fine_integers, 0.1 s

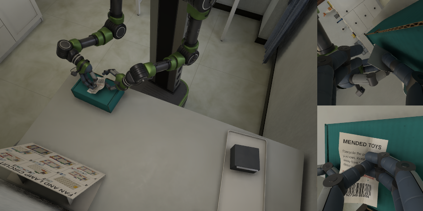R 510 -116 872, 23 54 -81, 28 -84 -47, 0, tips 0 -1 143, 12 1 144, -12 -4 142. L 441 -80 899, 3 -94 -34, 64 28 -71, 30, tips 0 28 147, 12 -19 147, -12 -20 147. Base. Camera 929 520 1904, -43 -23 -87, -53 85 4
51022,-11572,87214,-25539,-2811,-4112,0,0,-144,14276,1152,113,14442,-1151,-440,14214,44065,-7953,89852,7613,21484,-14920,3020,0,2791,14693,1152,-1922,14657,-1152,-1955,14694,0,0,0

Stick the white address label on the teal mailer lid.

50973,-11564,86916,-25557,-2814,-4098,0,0,1866,13010,1152,-1311,13649,-1151,-1499,13653,42371,-6696,89851,7645,21475,-14939,2994,0,2688,14739,1152,-1854,14659,-1152,-1942,14699,3,-2,2
